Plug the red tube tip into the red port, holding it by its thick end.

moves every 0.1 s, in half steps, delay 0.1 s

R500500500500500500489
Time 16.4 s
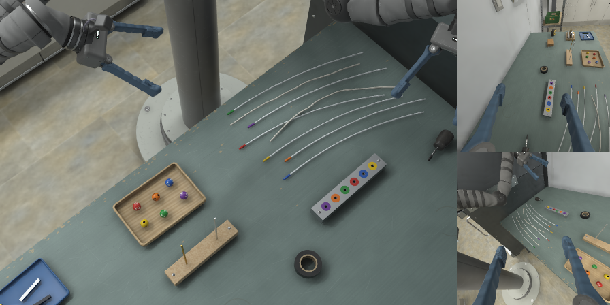C564 R457757428581559506501508400124e350775452 L594762401461560430427526563124e562773481

R508510497497498501500
R521526493494496499472
R542550488487490498500
R561570481481486497468
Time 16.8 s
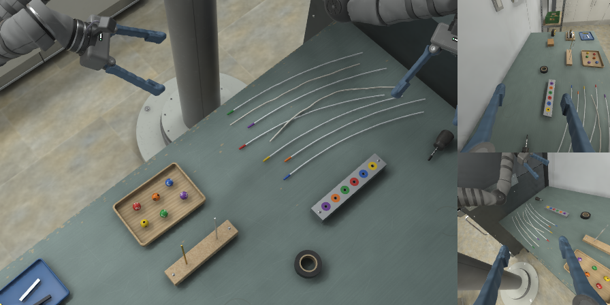C564 R459759427581559506503506400099e351776452 L594762401461560430427526563124e562773481

R580590475474482498500
R596606474469478500480e540526473
R604618476465474507500e557524453
R606620477461472519479e575516431
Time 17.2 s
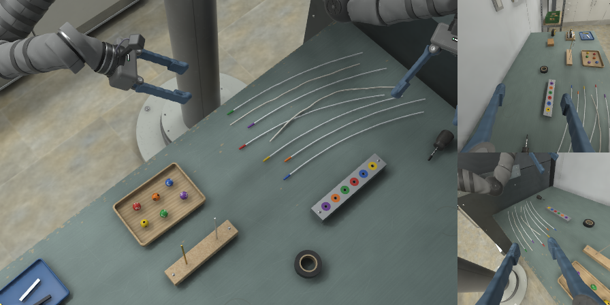C564 R472774423580559506514492401061e354778450 L594762401461560430427526563124e562773481

R601616482461470532500e594502406
R593610484462470544480e612490393
R585606487465470552500e632482390
R580602489469470556491
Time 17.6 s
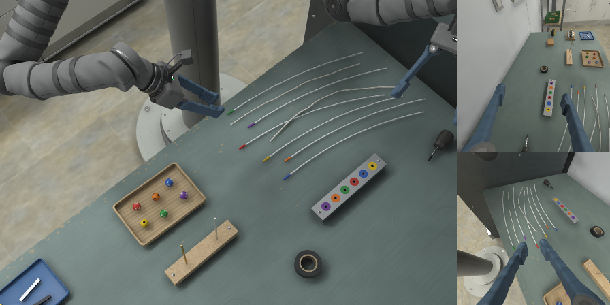C564 R488793420568573506533478408026e368780436 L594762401461560430427526563124e562773481

R574602490476476562500
R571602493482484567500
R560598497488490568500e670442420
R548590497493496563500e659428433
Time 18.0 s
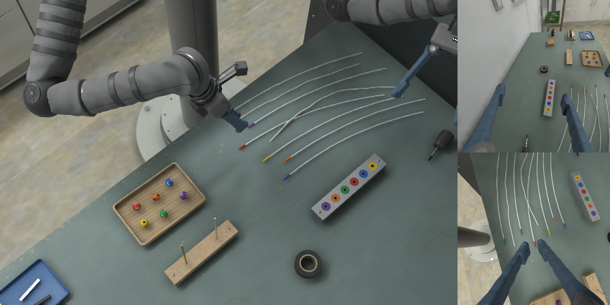C564 R501810419538592504552482416018e393776420 L594762401461560430427526563124e562773481

R532574498492498556500e635424450
R520560496494500546500e612432465
R510544498495500536500e585446478
R505532498496500525500e558460487
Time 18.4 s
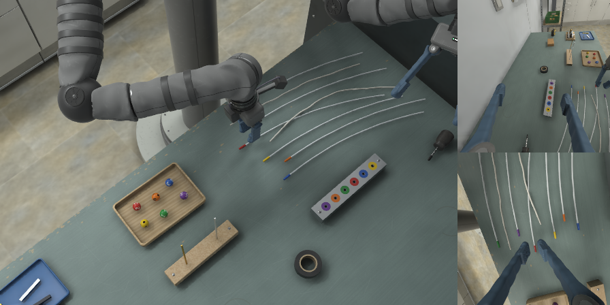C564 R506822419509600501556496417018e416765410 L594762401461560430427526563124e562773481

R503520499e535476493
hold
hold
hold
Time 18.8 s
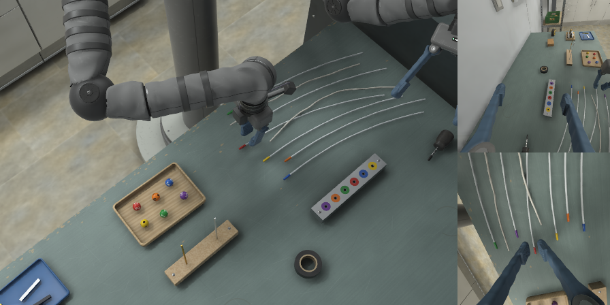C564 R507825419500600500557500418018e424760409 L594762401461560430427526563124e562773481

R500500500500500500500
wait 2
R502512501
R501524503500502500500e502504501
R501532503e504504502
R501534503e502502501
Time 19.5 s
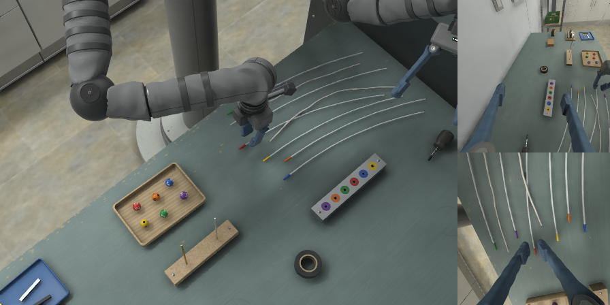C564 R507827419500600500556500417018e424761409 L594762401461560430427526563124e562773481

R501530503
R499524502
R499516502
hold
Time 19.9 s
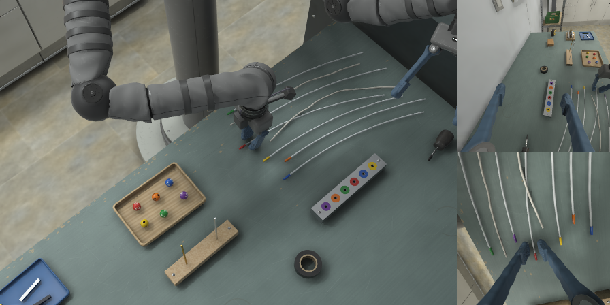C564 R507831419500600500556500417018e424761409 L594762401461560430427526563124e562773481

R500504500
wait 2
R498502499
R496502498
R496506498
R496512498500500500491
R496512498500500500482
hold
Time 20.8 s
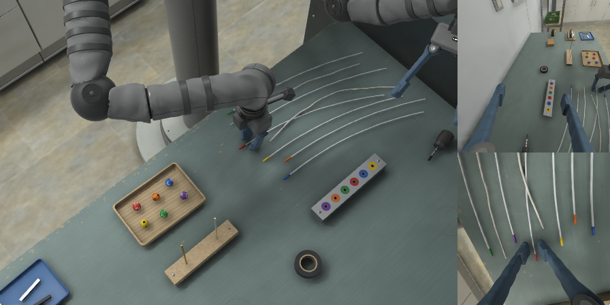C564 R507832419500600500556500417018e424761409 L594762401461560430427526563124e562773481

hold
hold
hold
R498506499
R495498497
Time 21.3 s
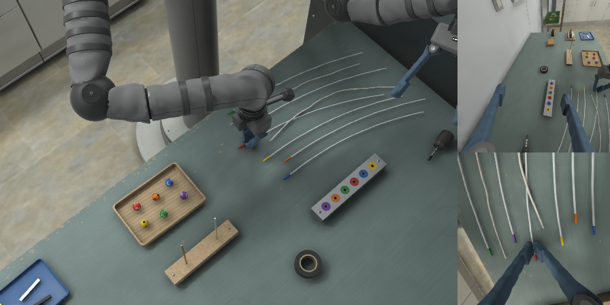C564 R507833419500600500556500417001e424762409 L594762401461560430427526563124e562773481

R488490492
R475484483500496500500
R462482474500494500500
R443480458500490500500
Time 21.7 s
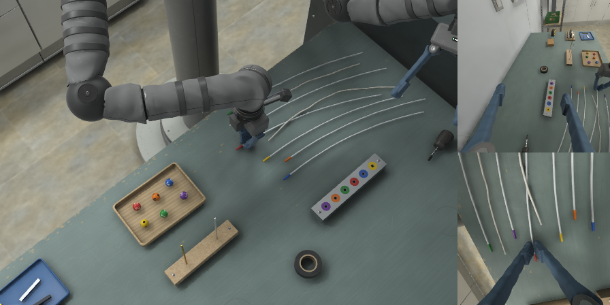C564 R504831418500600500557500418001e422761409 L594762401461560430427526563124e562773481

R427478445500488500500
R416472435500486500500
R413470432500486500500
R415470428500486500500
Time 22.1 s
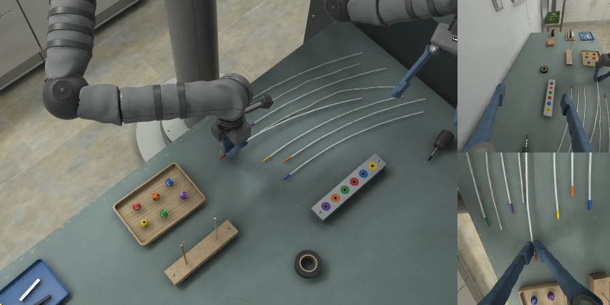C564 R493828409500600500562500421001e411756407 L594762401461560430427526563124e562773481

R414472425499484502500e422468503
R415480424501484503500
R417486420502484501500
R419492417500484500500
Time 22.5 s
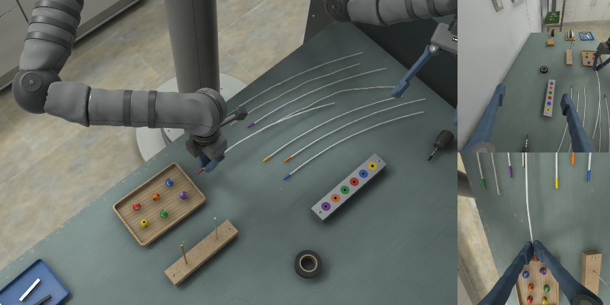C564 R479823397500600500569500427001e398751408 L594762401461560430427526563124e562773481

R420496415500484500500
R420498415499484502500
R424500415499484502500
R434500422500486500500
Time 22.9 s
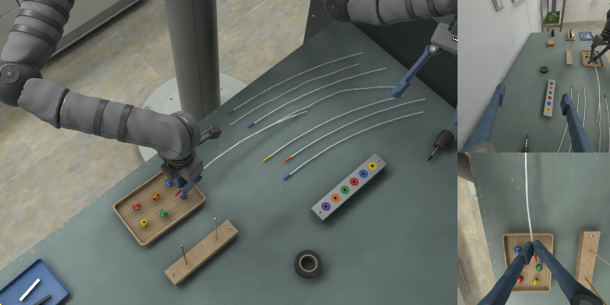C564 R466823383500600500575500434001e388747409 L594762401461560430427526563124e562773481

R448496434500490500500
R472480457502494496500
R496464478507496495500
R527450491515498488500
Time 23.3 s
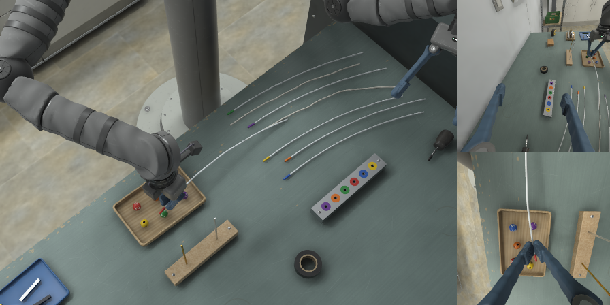C564 R458821374501600501579500438001e384744410 L594762401461560430427526563124e562773481

R556444495520500483500
R587448497519502480500
R610452495515504479500
R628462491507506481500
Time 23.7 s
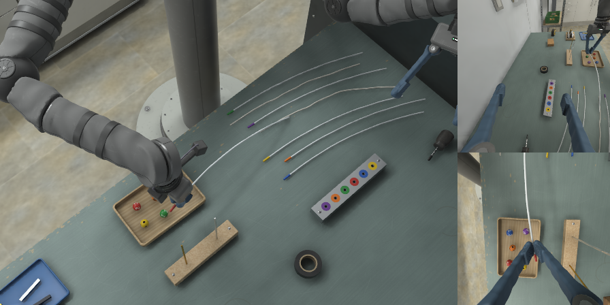C564 R468813373510599511578499438001e388742409 L594762401461560430427526563124e562773481

R638472489497508483500
R643482487492510485500
R645490488489512486500
R646496486487512487500e601522495
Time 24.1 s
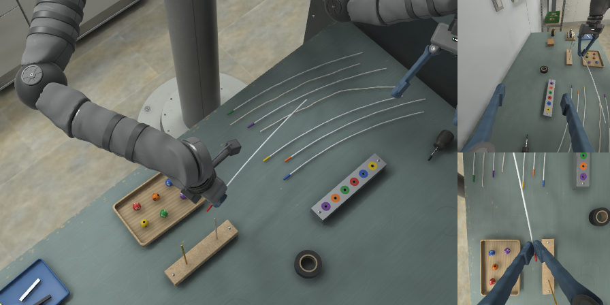C564 R489808371519598510575492435001e402743405 L594762401461560430427526563124e562773481

R645502488487512487500e606524499
R647508489487510487500e609524506
R646514486487510487500e611522511
R646520486486512488500e613524517
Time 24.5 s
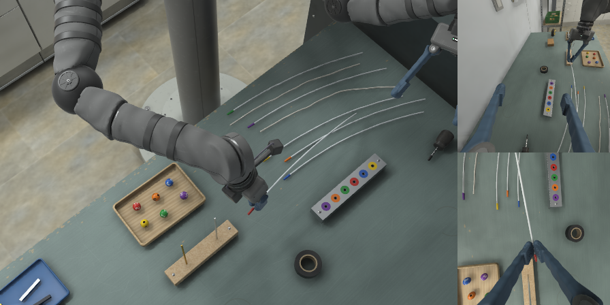C564 R513809368526596503570483431001e419746405 L594762401461560430427526563124e562773481

R640526488484512487500
R622532490486512488500
R598534491488510489500
R569530492489508490500
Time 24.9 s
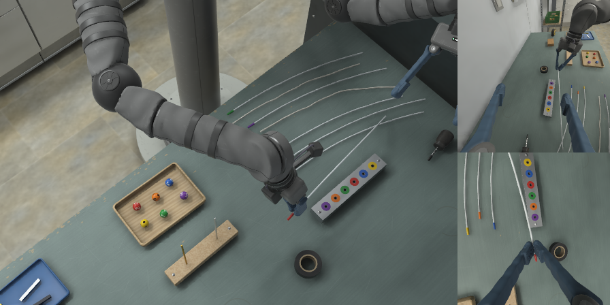C564 R535813366532595494565474428000e438750408 L594762401461560430427526563124e562773481

R546522494491506491500
R524514497
hold
hold
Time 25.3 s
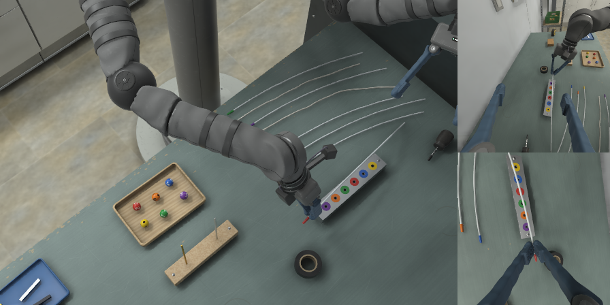C564 R542816365535593490561469427000e445752410 L594762401461560430427526563124e562773481

hold
hold
hold
R499514497491500509500
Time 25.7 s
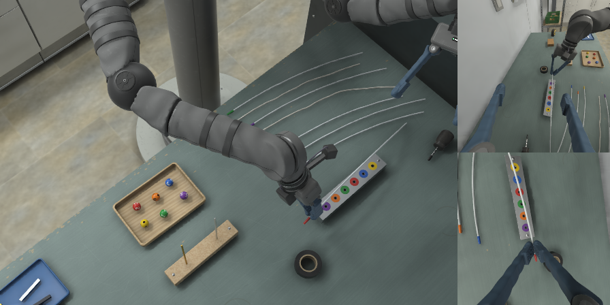C564 R542816365536593489561468428000e445753411 L594762401461560430427526563124e562773481

R497526496482498518500
R497536496478498522500
R497540496478498520500
R497540496486500515500
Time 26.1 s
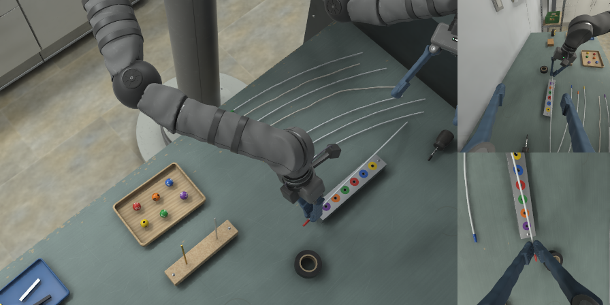C564 R542820365528594481564467431000e447752411 L594762401461560430427526563124e562773481

R499534497
R499526497
R500518500499500502518
hold
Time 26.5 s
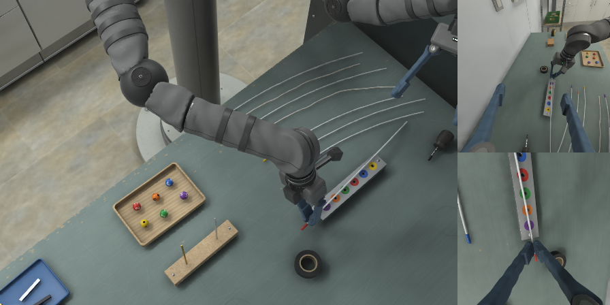C564 R542826365523595477566468432000e451753413 L594762401461560430427526563124e562773481

R500504500
hold
hold
hold
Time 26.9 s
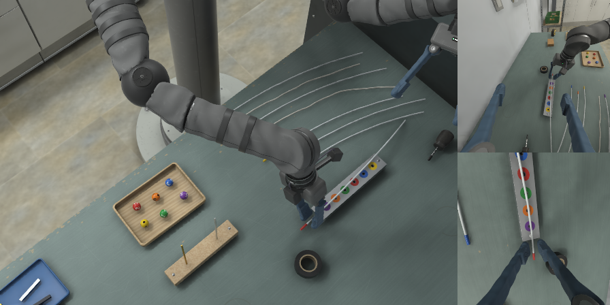C564 R542826365523595477566468432018e451754413 L594762401461560430427526563124e562773481

hold
hold
hold
hold
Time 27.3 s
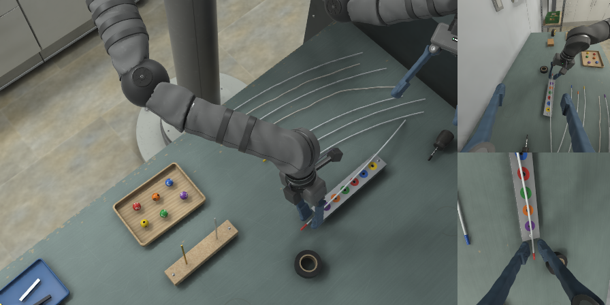C564 R542826365523595477566468432018e451754413 L594762401461560430427526563124e562773481

hold
hold
hold
R499500497495504506500
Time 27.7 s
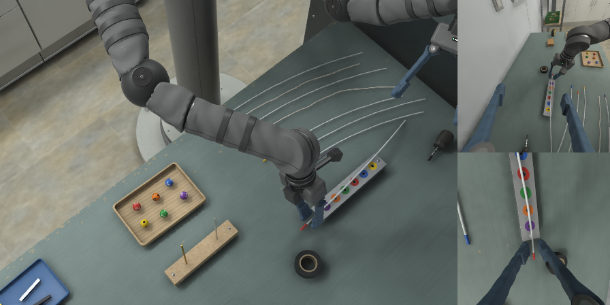C564 R542826365523595477566468432018e451754413 L594762401461560430427526563124e562773481

R497500496489508512500
R497502496481514520500
R496504496478518525500e557474520
R496508496475522528500e572470530
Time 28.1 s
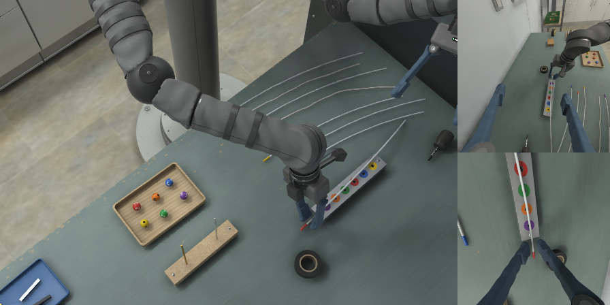C564 R541827364515594470565468431018e454753414 L594762401461560430427526563124e562773481

R495508493474522529500e583470540
R495510493475520528500e582478546
R495508493478518522496e578486550
R496506496482514518500
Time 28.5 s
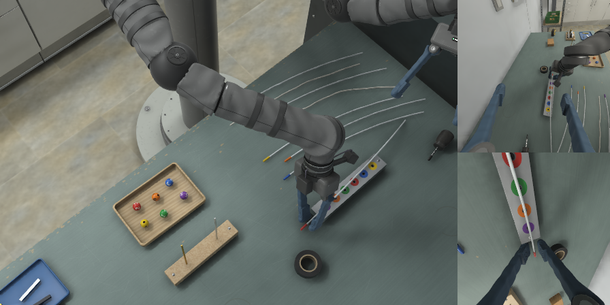C564 R540829363496590457562469428018e466748420 L594762401461560430427526563124e562773481

R499504497487510512500
hold
R500502500496502504500
hold
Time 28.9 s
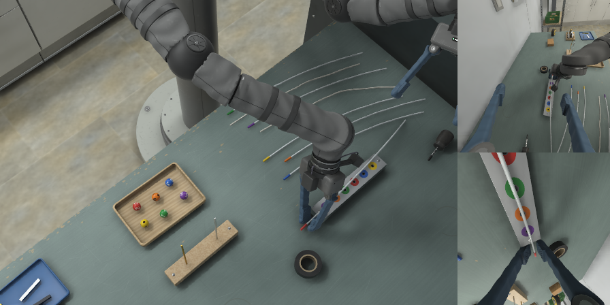C564 R540829363488587452560468427014e474748426 L594762401461560430427526563124e562773481

hold
hold
hold
R501498503500500500486
hold
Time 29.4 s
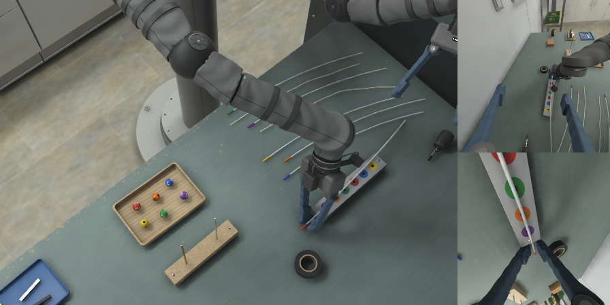C564 R540829363487586451560468427014e475748426 L594762401461560430427526563124e562773481

hold
hold
hold
hold
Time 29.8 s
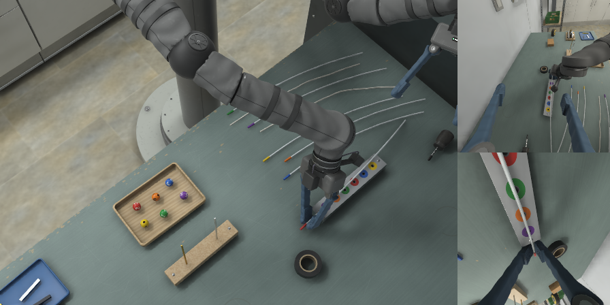C564 R540829363487586451560468427005e475748426 L594762401461560430427526563124e562773481

hold
R500496500
R500488500
R500478500
R500472500
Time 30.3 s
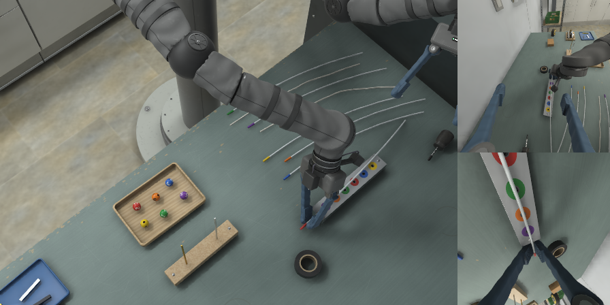C564 R540829363487586451560467427004e475748426 L594762401461560430427526563124e562773481

R498478499
R498486499
hold
hold
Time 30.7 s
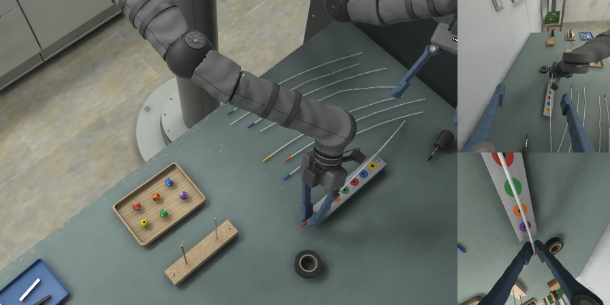C564 R540825363487586451560468427004e474745424 L594762401461560430427526563124e562773481

hold
R508488506507502495500
R515476514513504488500
R523468521523508480500
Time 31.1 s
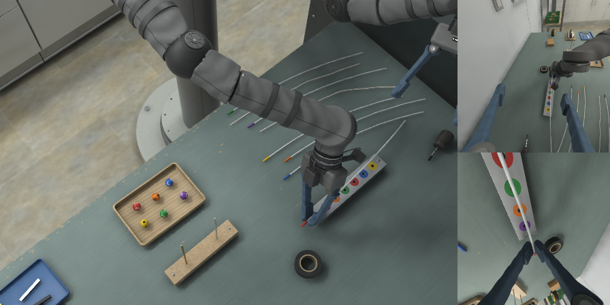C564 R541824363488587452560468426004e474745424 L594762401461560430427526563124e562773481

R530470529531510473500
R537470534539516463500
R545470540543518455500
R551470546544520448500
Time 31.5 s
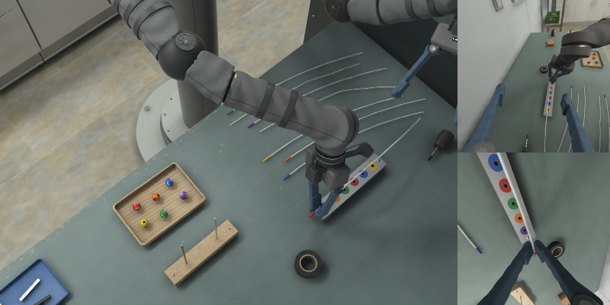C564 R546819368500595468550473418004e471742421 L594762401461560430427526563124e562773481

R556470549543520446500
R558472549542522443500
R560472550540522442500
R561474549537522440500
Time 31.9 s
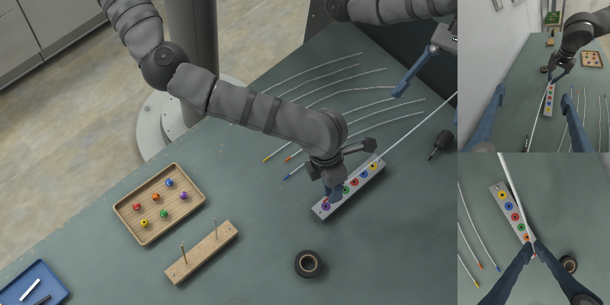C564 R555815376526596489532481407004e462744416 L594762401461560430427526563124e562773481

R559478548534522437500
R555482546531522435500
R551484541529522434500e424610509
R545488534523520437500
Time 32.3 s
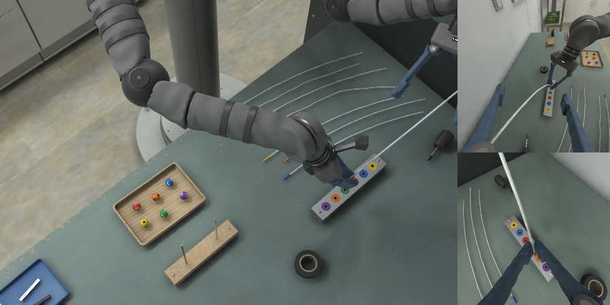C564 R564811384556583501516490402004e451754413 L594762401461560430427526563124e562773481

R537492528520518443500
R527498518514516451500
R518500513511514461500
R512502508506510470500
